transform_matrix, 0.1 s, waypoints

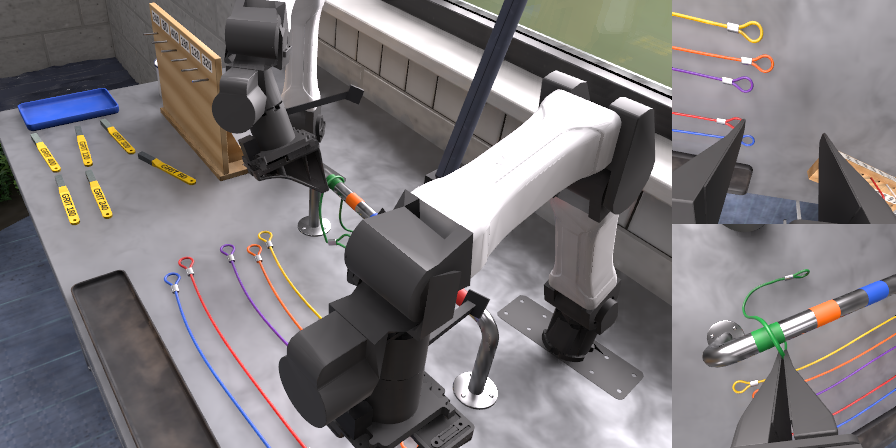R 203 -73 129, -14 35 -92, 28 91 30, 2. L 397 297 107, -1 3 -100, 6 100 3, 75. Camera 706 494 633, -55 -58 -61, -75 66 5
right matrix: -0.948 0.283 -0.143 0.203 0.218 0.910 0.353 -0.073 0.230 0.304 -0.925 0.129; gripper: 0.002
left matrix: -0.998 0.063 -0.012 0.397 0.062 0.998 0.028 0.297 0.014 0.027 -1.000 0.107; gripper: 0.075

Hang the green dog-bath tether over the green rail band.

right matrix: -0.949 0.282 -0.138 0.203 0.217 0.906 0.364 -0.075 0.228 0.316 -0.921 0.125; gripper: 0.000
left matrix: -0.998 0.063 -0.012 0.397 0.063 0.998 0.028 0.297 0.014 0.027 -1.000 0.107
